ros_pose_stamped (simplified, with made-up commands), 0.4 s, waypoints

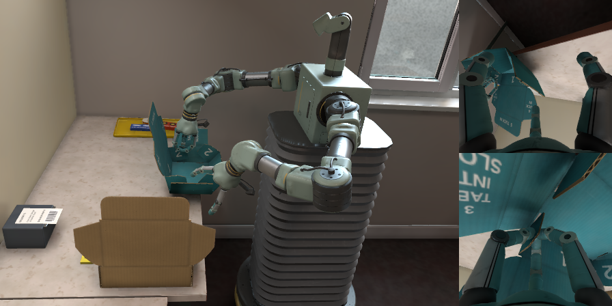R 537 -163 844, 16 -5 -99, 1 100 -5, 0, tips 0 -8 143, 5 5 142, -5 5 141. L 437 223 899, 34 -48 -81, 5 87 -49, 142, tips 0 80 147, 69 -39 147, -69 -40 146. Base. Camera 547 1366 1627, -12 -88 -46, -99 9 8
right_pose: {position: {x: 0.5371, y: -0.1626, z: 0.8440}, orientation: {x: 0.004, y: 0.996, z: -0.025, w: 0.080}}
right_gripper: {position: 0.0000}
right_thumb: {thumb_x: 0.0000, thumb_y: -0.0084, thumb_z: 0.1426}
right_index: {index_x: 0.0046, index_y: 0.0050, index_z: 0.1416}
right_middle: {middle_x: -0.0050, middle_y: 0.0048, middle_z: 0.1410}
left_pose: {position: {x: 0.4367, y: 0.2235, z: 0.8995}, orientation: {x: -0.021, y: 0.951, z: -0.256, w: 0.175}}
left_gripper: {position: 0.1421}
left_thumb: {thumb_x: 0.0000, thumb_y: 0.0797, thumb_z: 0.1468}
left_index: {index_x: 0.0688, index_y: -0.0393, index_z: 0.1467}
left_middle: {middle_x: -0.0688, middle_y: -0.0395, middle_z: 0.1465}
base: {forward: 0.0000, left: 0.0000, turn_left: 0.000}

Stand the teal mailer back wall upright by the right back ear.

right_pose: {position: {x: 0.5345, y: -0.1641, z: 0.8387}, orientation: {x: 0.004, y: 0.997, z: -0.027, w: 0.070}}
right_gripper: {position: 0.0298}
right_thumb: {thumb_x: 0.0000, thumb_y: 0.0157, thumb_z: 0.1251}
right_index: {index_x: -0.0222, index_y: -0.0127, index_z: 0.1143}
right_middle: {middle_x: 0.0227, middle_y: -0.0133, middle_z: 0.1134}
left_pose: {position: {x: 0.4334, y: 0.2234, z: 0.8393}, orientation: {x: -0.030, y: 0.956, z: -0.220, w: 0.192}}
left_gripper: {position: 0.1419}
left_thumb: {thumb_x: 0.0000, thumb_y: 0.0796, thumb_z: 0.1469}
left_index: {index_x: 0.0691, index_y: -0.0394, index_z: 0.1466}
left_middle: {middle_x: -0.0691, middle_y: -0.0396, middle_z: 0.1464}
